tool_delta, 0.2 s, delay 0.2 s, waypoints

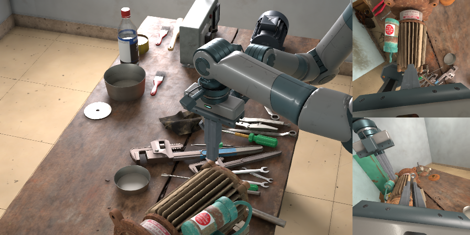R 58 924 1135, -57 24 -78, -64 46 61, 9. L 65 909 1010, 0 100 0, -83 0 56, 0. Camera 1284, -1 62 78, 100 2 0

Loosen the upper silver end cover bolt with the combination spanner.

R465582509529502604492 L500499500500499499501
